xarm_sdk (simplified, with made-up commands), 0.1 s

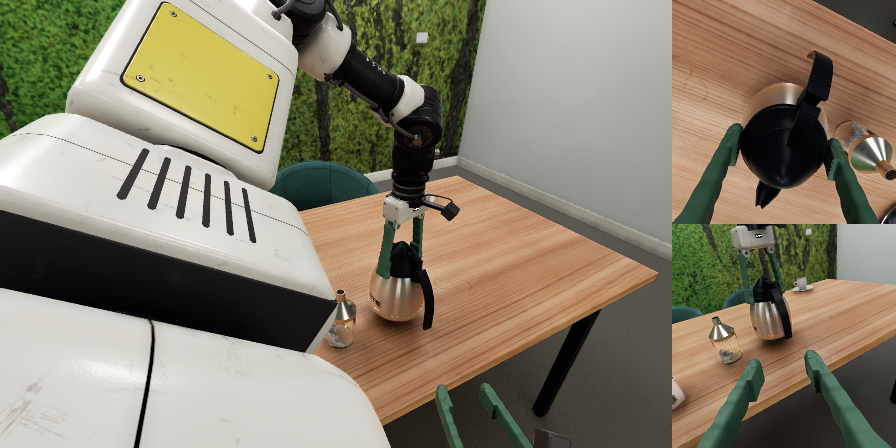R 446 332 878, 25 94 -24, 97 -26 0, 50. L 491 648 896, -1 -1 -100, -91 -41 1, 96. Camera 174 88 1359, 25 83 -51, 96 -29 0
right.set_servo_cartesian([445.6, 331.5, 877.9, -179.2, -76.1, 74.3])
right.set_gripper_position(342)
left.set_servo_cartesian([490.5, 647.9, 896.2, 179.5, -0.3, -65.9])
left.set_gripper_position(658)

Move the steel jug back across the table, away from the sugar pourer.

right.set_servo_cartesian([445.1, 331.0, 878.2, -179.2, -76.1, 74.3])
left.set_servo_cartesian([479.5, 695.0, 903.2, 179.9, 0.0, -53.4])
left.set_gripper_position(594)
